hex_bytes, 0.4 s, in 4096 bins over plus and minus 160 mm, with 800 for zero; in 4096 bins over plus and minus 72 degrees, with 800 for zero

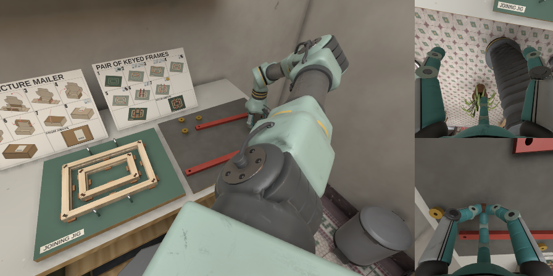R 207 572 670, 1 100 0, -99 1 15, 2, tips 0 -12 147, 8 5 146, -6 3 145. L -418 340 12, 0 100 0, 42 0 91, 142, tips 0 82 147, 71 -41 147, -71 -41 147. Base. Head -65 44. Camera 619, 0 70 71, 100 0 0

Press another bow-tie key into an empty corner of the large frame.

9C99FC5978027FE798FFF80080C7FA7F38018008107F37F9800800800800800800000800800800800800800800800800800800800800800
